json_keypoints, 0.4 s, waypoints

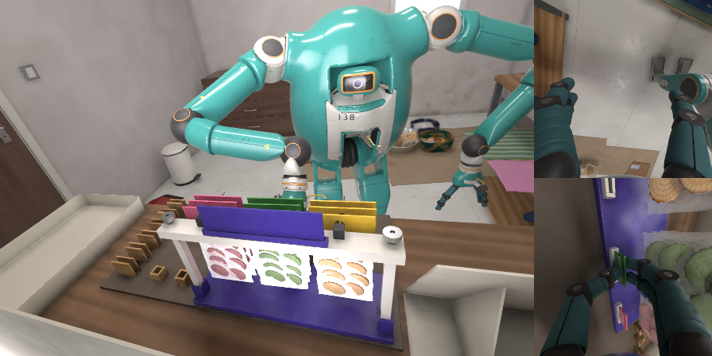R 476 -247 823, 52 -17 -84, 81 -22 54, 2, tips 0 -9 145, 12 10 148, -12 10 148. L 117 364 589, 0 0 -100, -1 -100 0, 126, tips 0 75 145, 12 -74 147, -12 -74 147. Base. Camera 909 -218 1298, -85 -10 -52, -1 98 -18
{"right": {"points": [413.8, -226.9, 924.1, 466.7, -244.6, 817.3, 484.6, -249.5, 829.2], "thumb": [0.0, -9.1, 145.1], "index": [11.5, 10.1, 147.7], "middle": [-11.5, 9.9, 147.8]}, "left": {"points": [116.8, 364.1, 708.6, 116.1, 290.7, 588.8, 117.2, 436.8, 588.4], "thumb": [0.0, 75.1, 145.4], "index": [11.5, -74.1, 146.5], "middle": [-11.5, -74.1, 146.5]}, "base": [0.0, 0.0, 0.000]}

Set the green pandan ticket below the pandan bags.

{"right": {"points": [414.0, -226.9, 923.6, 462.6, -243.5, 813.9, 489.0, -250.7, 831.6], "thumb": [0.0, -15.0, 145.1], "index": [11.5, 14.1, 146.7], "middle": [-11.5, 13.9, 146.8]}, "left": {"points": [116.8, 364.0, 708.6, 116.1, 290.6, 588.8, 117.2, 436.7, 588.4]}}
